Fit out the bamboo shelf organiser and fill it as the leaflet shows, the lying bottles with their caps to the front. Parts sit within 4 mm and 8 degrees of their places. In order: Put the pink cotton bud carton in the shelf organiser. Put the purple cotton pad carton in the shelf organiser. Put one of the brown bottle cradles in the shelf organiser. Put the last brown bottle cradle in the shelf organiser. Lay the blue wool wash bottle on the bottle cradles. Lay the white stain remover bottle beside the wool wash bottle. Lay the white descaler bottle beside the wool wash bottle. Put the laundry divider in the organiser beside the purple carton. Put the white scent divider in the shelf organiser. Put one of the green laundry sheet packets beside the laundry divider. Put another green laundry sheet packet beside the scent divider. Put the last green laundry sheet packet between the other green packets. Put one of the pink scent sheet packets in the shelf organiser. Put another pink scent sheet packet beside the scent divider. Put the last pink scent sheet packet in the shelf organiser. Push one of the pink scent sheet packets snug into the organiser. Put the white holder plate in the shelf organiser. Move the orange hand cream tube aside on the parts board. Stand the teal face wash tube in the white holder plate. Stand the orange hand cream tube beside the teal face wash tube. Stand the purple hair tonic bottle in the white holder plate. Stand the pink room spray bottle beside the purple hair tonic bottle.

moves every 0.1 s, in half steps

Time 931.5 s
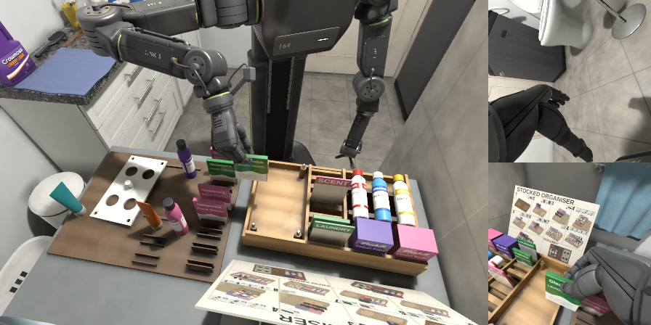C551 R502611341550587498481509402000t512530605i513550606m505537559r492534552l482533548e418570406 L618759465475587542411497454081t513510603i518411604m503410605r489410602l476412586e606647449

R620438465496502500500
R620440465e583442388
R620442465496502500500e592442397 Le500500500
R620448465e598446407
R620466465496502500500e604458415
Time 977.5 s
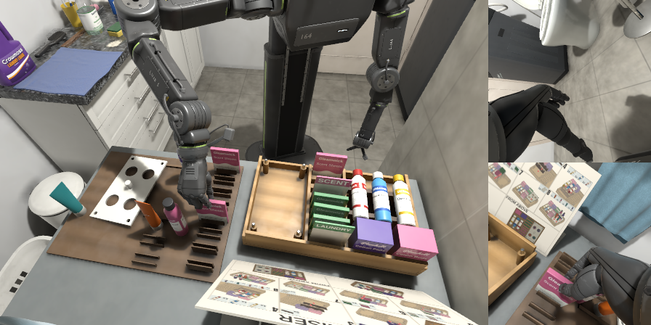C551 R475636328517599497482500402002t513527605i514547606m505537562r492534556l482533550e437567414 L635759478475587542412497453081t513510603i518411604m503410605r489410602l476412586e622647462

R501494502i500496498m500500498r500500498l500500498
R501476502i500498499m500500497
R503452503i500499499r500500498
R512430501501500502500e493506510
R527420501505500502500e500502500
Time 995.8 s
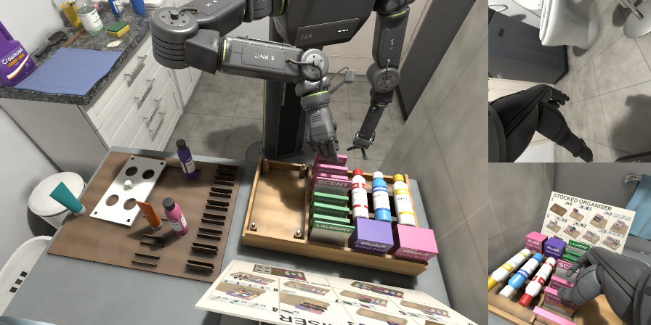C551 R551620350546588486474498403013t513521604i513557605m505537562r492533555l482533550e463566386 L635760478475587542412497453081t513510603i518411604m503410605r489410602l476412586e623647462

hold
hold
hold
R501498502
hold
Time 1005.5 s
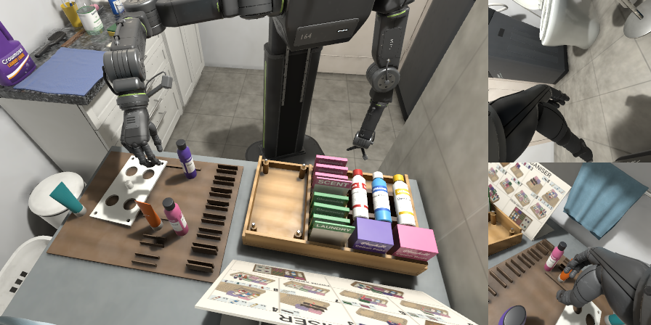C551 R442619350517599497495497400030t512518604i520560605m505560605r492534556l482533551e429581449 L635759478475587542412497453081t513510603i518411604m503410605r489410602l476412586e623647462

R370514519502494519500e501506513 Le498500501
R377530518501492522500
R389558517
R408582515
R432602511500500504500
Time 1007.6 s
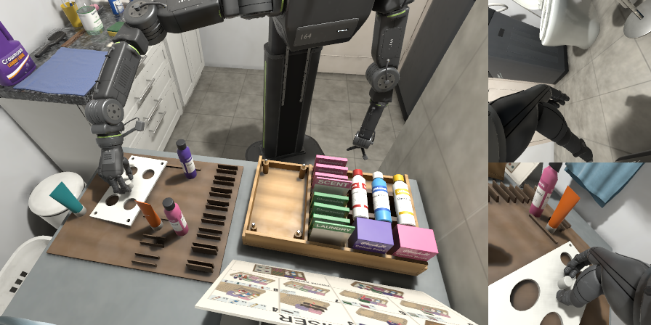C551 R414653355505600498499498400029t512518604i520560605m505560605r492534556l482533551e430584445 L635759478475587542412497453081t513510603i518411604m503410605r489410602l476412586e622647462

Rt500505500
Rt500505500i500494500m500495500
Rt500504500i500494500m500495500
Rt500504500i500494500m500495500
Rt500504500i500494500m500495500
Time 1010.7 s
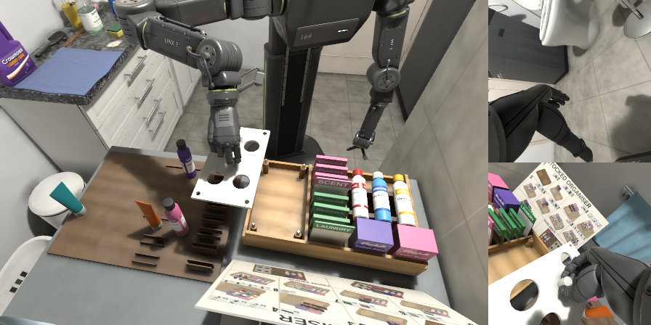C551 R494613342500600500504500400013t513525605i520550605m505552605r492534552l482533548e436570416 L635759478475587542412497453081t513510603i518411604m503410605r489410602l476412586e623647462

R630534483e564478394
R617558482e567488401
R589588488500498500500e559510423
R562602492
R532596499
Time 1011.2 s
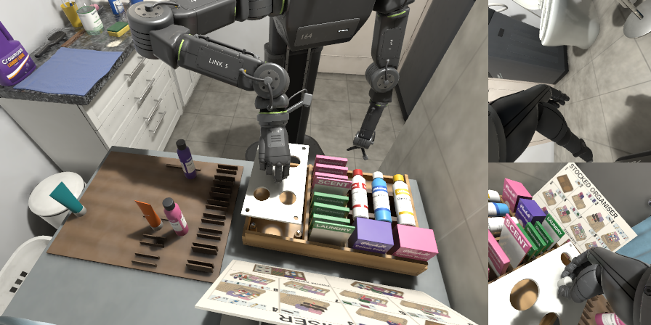C551 R517626339499600501506501400013t513525605i520550605m505552605r492534552l482533548e450569397 L635760478475587542412497453081t513510603i518411604m503410605r489410602l476412586e622647462

R513574501
R502544504
hold
hold
hold
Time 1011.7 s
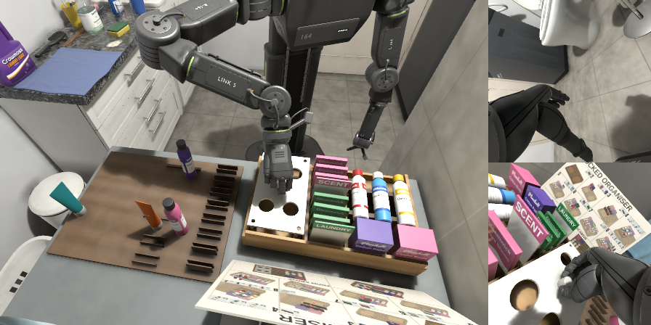C551 R519637339500600500506500400013t513525605i520550605m505552605r492534552l482533548e452573395 L635759478475587542412497453081t513510603i518411604m503410605r489410602l476412586e622647462

R501498502
hold
R500498500
R501500497499498503500
R501508497
R502514499
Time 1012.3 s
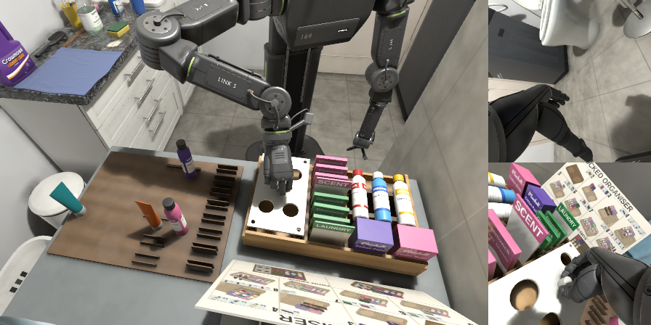C551 R519637338499600500507500400013t513525605i520550605m505552605r492534552l482533548e452573394 L635759478475587542412497453081t513510603i518411604m503410605r489410602l476412586e622647462

R501518502
R499518503
hold
hold
R501500502
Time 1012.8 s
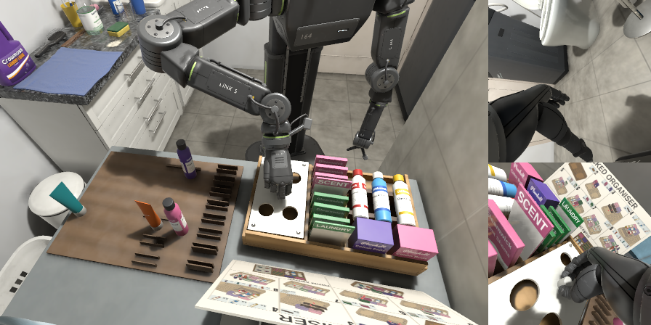C551 R519641338499600500507500400013t513525605i520550605m505552605r492534552l482533548e453574394 L635759478475587542412497453081t513510603i518411604m503410605r489410602l476412586e622647462

R501498502
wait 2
R501498502
R501502502499500503500
R502504504
R502506504
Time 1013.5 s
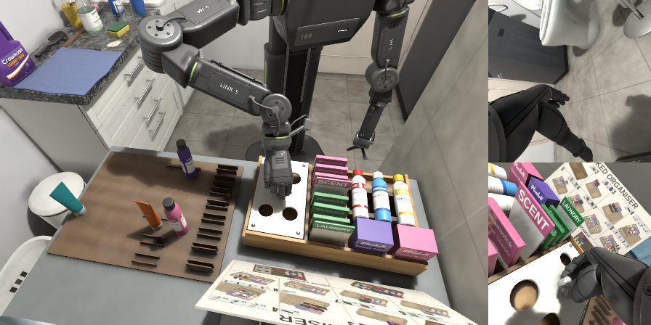C551 R519641338498600500507500400013t513525605i520550605m505552605r492534552l482533548e453574394 L635759478475587542412497453081t513510603i518411604m503410605r489410602l476412586e622647462

hold
Rt500503499i500499500m500499500l500501499
R501500502t500501500m500499500l500500499
Rt500499500i500501500m500501500l500499500
Rt500498500i500501500l500499501
Rt500498500i500502500m500503500
Rt500497500i500503500m500503500
Rt500495500i500508500m500506500r500500501
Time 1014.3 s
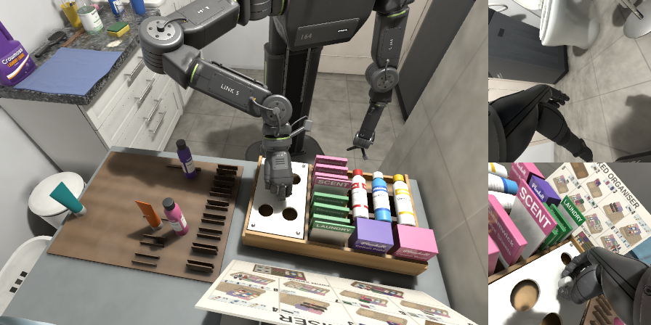C551 R519642338497600500507500400017t512523605i521552606m505554605r492534552l482532548e453575393 L635760478475587542412497453081t513510603i518411604m503410605r489410602l476412586e622647462

Rt500497500m500504500r500500502l501500501
hold
hold
R501494502i499500500r500500501l500500501
R501474502
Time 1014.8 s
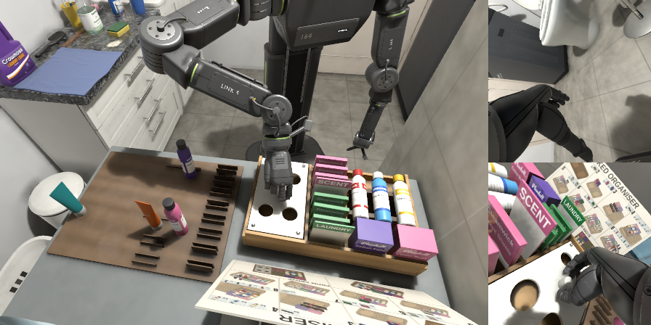C551 R519642338497600500507500400026t512520605i520559606m505558605r492534554l482532549e453575393 L635760478475587542412497453081t513510603i518411604m503410605r489410602l476412586e622647462

R496452502e492478506
R477440497500502500500r500499501e481474517
R452444495500506500500e470476531 Le506500499
R418452489500512500500
R390460484500514500500
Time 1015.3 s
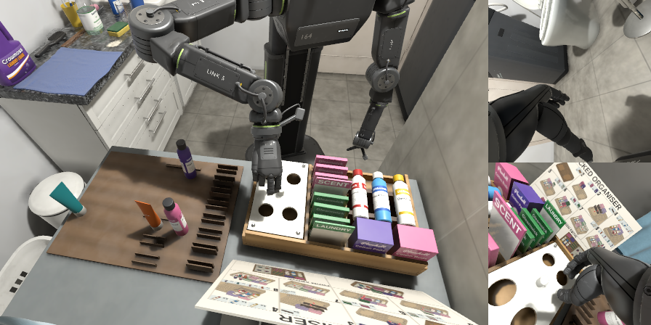C551 R510631337498600500503500400026t512520605i520558606m505558605r492533556l482532550e448570398 L635760478475587542412497453081t513510603i518411604m503410605r489410602l476412586e622647462

R373464481500516500500
R366464481499518498500
R366464481499518498500
R366464481500518500500
R366464481500518500500
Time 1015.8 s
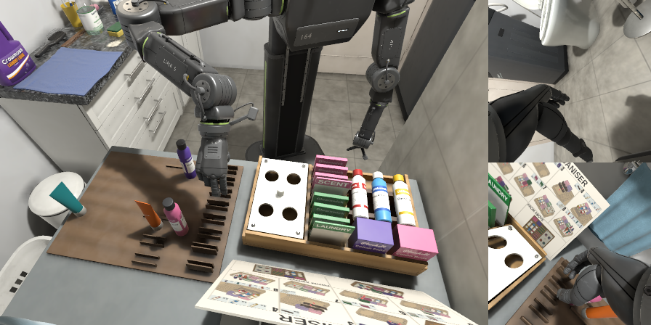C551 R482623332499600500490500400026t512520605i520558606m505558605r492533556l482532550e438571413 L635759478475587542412497453081t513510603i518411604m503410605r489410602l476412586e622647462

R366464481500518500500
R366464481500518500500
R366464481500518500500
R368468481498522501500
R374476483498522501500
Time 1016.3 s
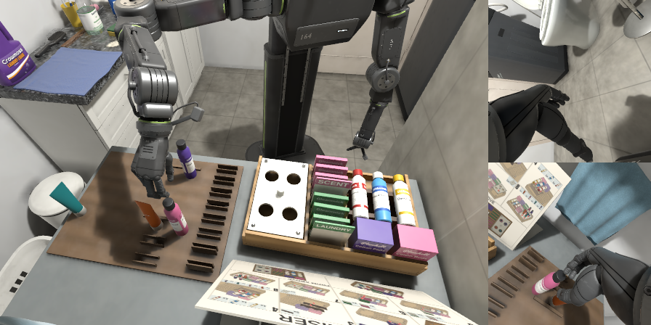C551 R453616327500600500476500403026t512520605i520558606m505558605r492533556l482532550e434571421 L635759478475587542412497453081t513510603i518411604m503410605r489410602l476412586e622647462

R392504485498518501500
R416534490
R449554494
R475556498
R494538501
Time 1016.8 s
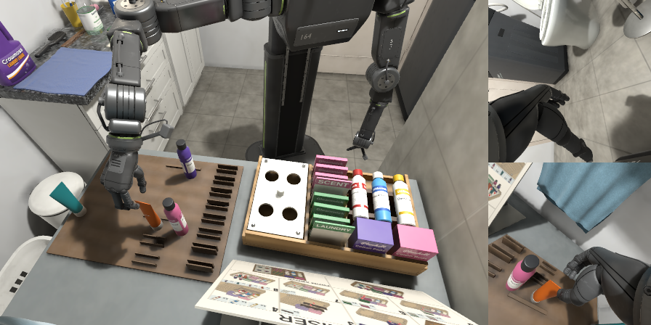C551 R438624324500600500471500404026t512520605i520558606m505558605r492533556l482532550e434572421 L635759478475587542412497453081t513510603i518411604m503410605r489410602l476412586e622647462

hold
hold
hold
hold
R502516505
R501532508500498500500
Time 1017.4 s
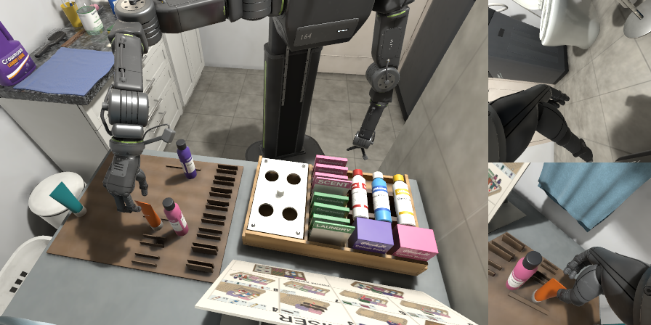C551 R439627325500600500471500404026t512520605i520558606m505558605r492533556l482532550e434573421 L635759478475587542412497453081t513510603i518411604m503410605r489410602l476412586e622647462

R501542508
R500538504
R501526502
hold
hold
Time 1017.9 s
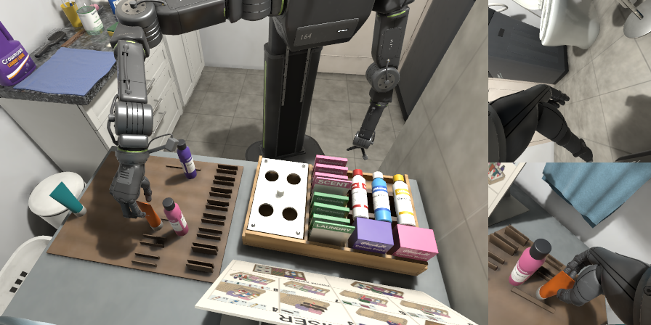C551 R438634325500600500472500404026t512520605i520558606m505558605r492533556l482532550e434574421 L635759478475587542412497453081t513510603i518411604m503410605r489410602l476412586e622647462

Rt500503500i500496500m500498500
R502498504t500506500i500494500m500495500
Ri500494500
Rt500505500i500494500m500495500
Rt500505500i500494500m500495500
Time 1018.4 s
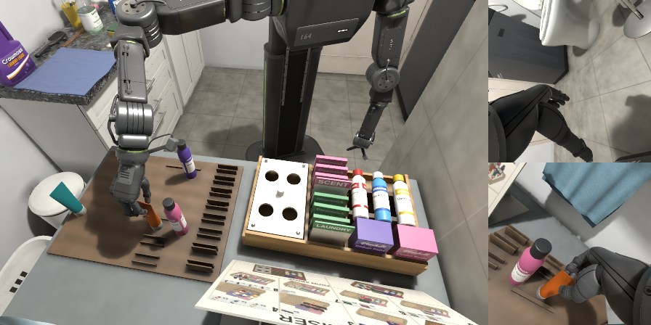C551 R439634325500600500472500404013t513526605i520551606m505553605r492533556l482532550e434574421 L635759478475587542412497453081t513510603i518411604m503410605r489410602l476412586e622647462

Rt500505500i500494500m500495500
Rt500505500i500493499m500495500
Rt500505500i500493499m500495500
Rt500501499i500499499m500495500
Rt501505498i499497499m500499499
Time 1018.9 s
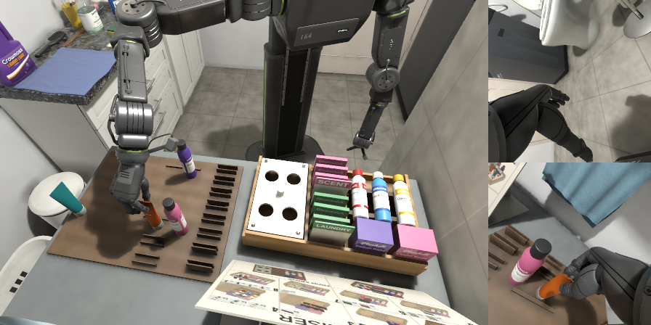C551 R439634325500600500472500404005t512528605i520546606m506547606r492533556l482532550e434574421 L635759478475587542412497453081t513510603i518411604m503410605r489410602l476412586e622647462

R501494502t501508497m500499498r500500498l500501499
R502474504m500500499l501500498
R502452510i499496499m500498499r500500497
R501444537500496500500l501500498
R500450564500490500500
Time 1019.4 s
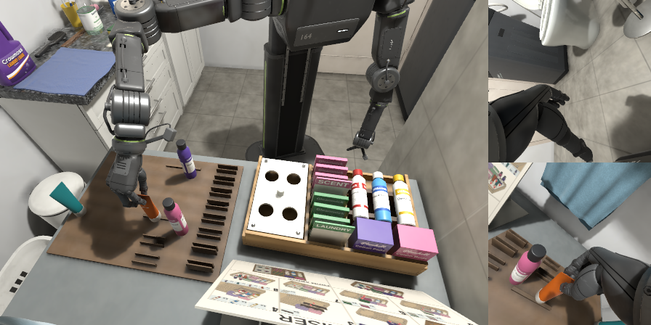C551 R439627328500600500473500404004t512530604i520546606m506548605r492533553l483533547e433573423 L635759478475587542412497453081t513510603i518411604m503410605r489410602l476412586e622647462

R500472583500486500500m499497499r500501498
R501494585500486500500
R502518563
R502534539r500501499l500501499
R501530517
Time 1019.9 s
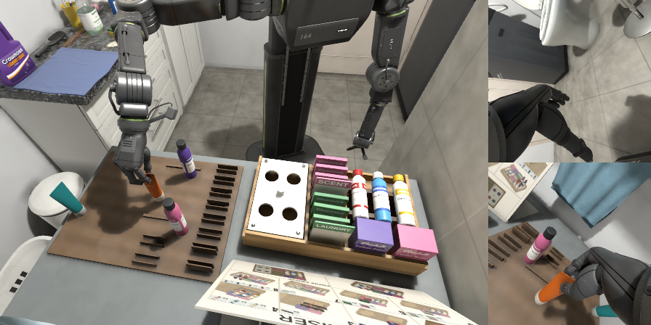C551 R438628341500600500479499402004t512530604i520546606m505548605r492535551l482533546e430573437 L635759478475587542412497453081t513510603i518411604m503410605r489410602l476412586e622647462

hold
R502504504
hold
hold
R501498502499500498500
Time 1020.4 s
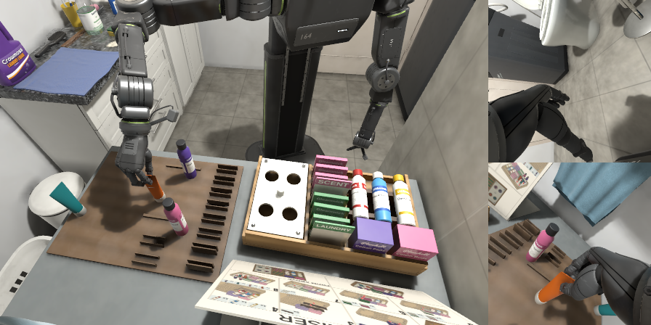C551 R438630342500600500479500402004t512530604i520546606m505548605r492535551l482534546e430573438 L635759478475587542412497453081t513510603i518411604m503410605r489410602l476412586e622647462

R501498502497502499500
R501498502495504498500
R502498504493504499500
R502500504493504499500
R501500502493504499500
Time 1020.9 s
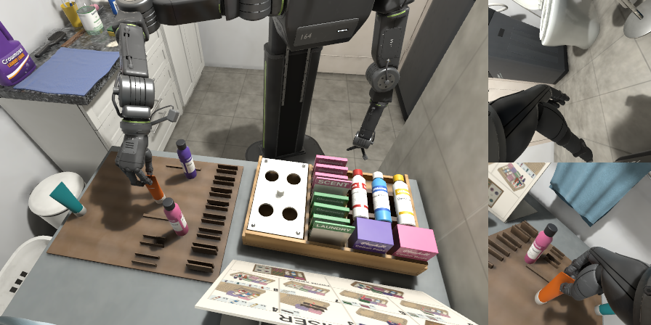C551 R438630342501600496477496403004t512530604i520546606m505548605r492535551l482534546e429573439 L635759478475587542412497453081t513510603i518411604m503410605r489410602l476412586e622647462

R503500501495504498500
R503500501495504498500
R502506504
R502512504
R502516504498502501500
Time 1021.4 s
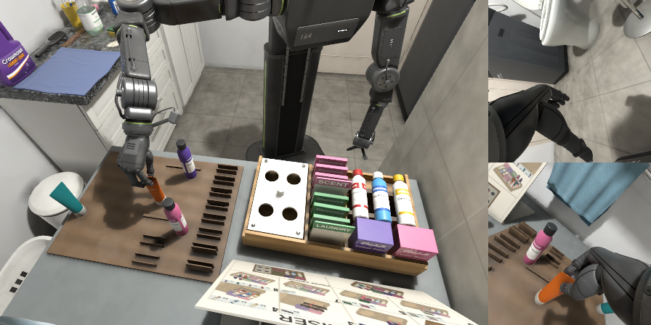C551 R438632342502600493475494403004t512530604i520546606m505548605r492535551l482534546e429573439 L635759478475587542412497453081t513510603i518411604m503410605r489410602l476412586e622647462

R501514502t501506499i499495498
R501510502
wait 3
Rt500503499i500498499m500499499
Rt500499500i500499500m500499500
Ri500501500m500501500
Rt500498500i500502500m500502500
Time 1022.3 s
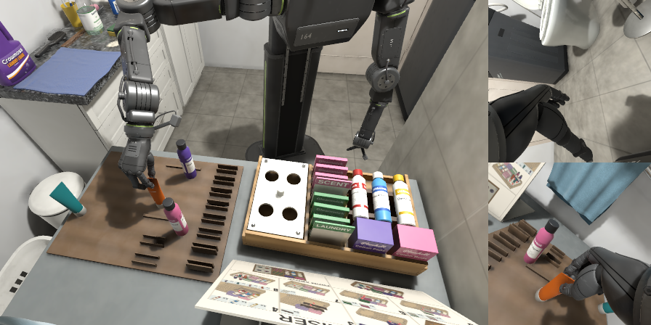C551 R438634341502600493474493404006t512528605i520546606m505548605r492535551l482534546e429573439 L635759478475587542412497453081t513510603i518411604m503410605r489410602l476412586e622647462

Rt500498500i500503500m500503500
Rt500497500i500503500m500503500
Rt501495500i500508500m500506500r500500502l500500501
Rl500499502
Rt501498500m500503500r500500503l500499503
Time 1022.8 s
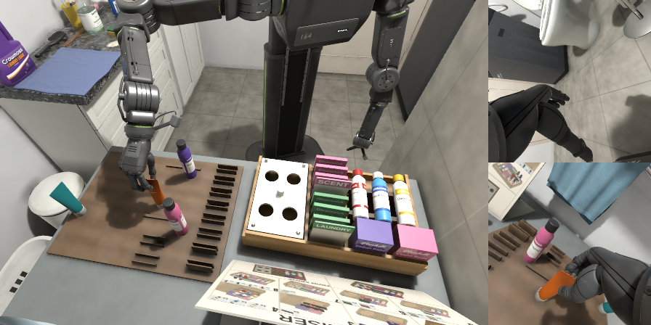C551 R438634341502600493474494404017t512524605i520553606m505554605r492535552l482534547e429573439 L635759478475587542412497453081t513510603i518411604m503410605r489410602l476412586e622647462

hold
hold
Rr500500501l500500501
R503488501l500500501
R503472501e499506507
R501450502r500499501 Le500500500
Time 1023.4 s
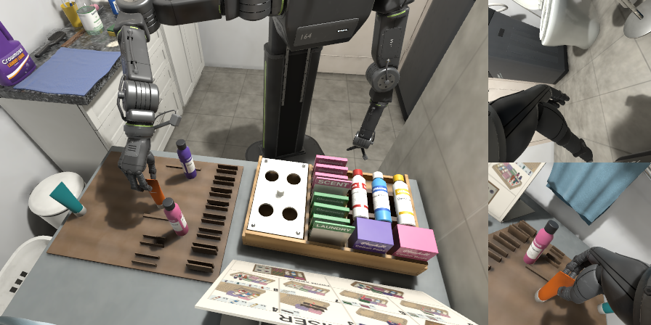C551 R438632341502600493474494404019t513523605i520555606m505555605r492535554l482533550e429574439 L635759478475587542412497453081t513510603i518411604m503410605r489410602l476412586e623647462

R502432504
R502430504
R501438502
R501456502
hold
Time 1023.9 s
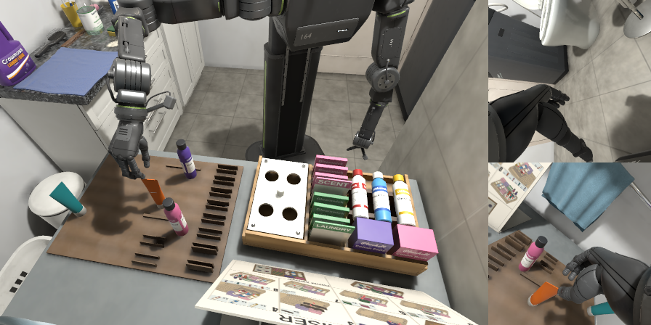C551 R438620341502600493474493404019t513523605i520555606m505555605r492534555l482533550e429574441 L635759478475587542412497453081t513510603i518411604m503410605r489410602l476412586e622647462

hold
R503496501
hold
hold
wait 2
B499494497
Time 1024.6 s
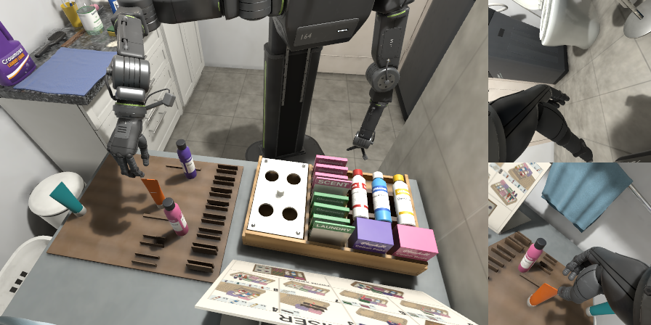C551 R438619341502600493474494404019t513523605i520555606m505555605r492534555l482533550e429574441 L635759478475587542412497453081t513510603i518411604m503410605r489410602l476412586e622647462

B496484493
B493472488
B491462483
B489452479
B487445476
